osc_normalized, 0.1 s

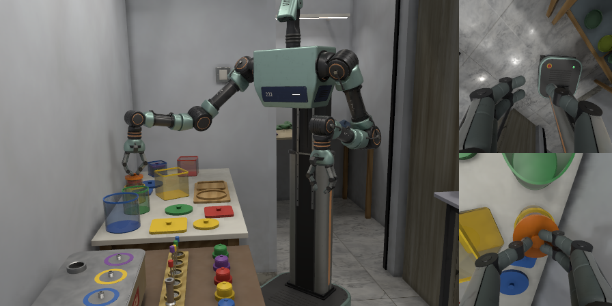R 574 -475 932, 6 -4 -100, 88 -48 7, 9, tips 0 -13 143, 12 13 145, -12 14 146. L 262 257 912, 0 0 -100, 0 -100 0, 31, tips 0 24 146, 12 -23 147, -12 -23 147. Base. Camera 1544 950 1323, -73 -65 -19, -66 75 -3

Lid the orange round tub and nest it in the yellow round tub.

[0.000, 0.001, -0.067, 0.000, 0.000, 0.000, 1.00, 0.000, 0.000, 0.000, 0.000, 0.000, 0.000, 0.000, 0.000, 0.000, 0.000, 0.000, 0.000, 0.000, 0.000, 0.000, 0.51, 0.000, 0.000, 0.000, 0.000, 0.000, 0.000, 0.000, 0.000, 0.000, 0.000, 0.000, 0.000]
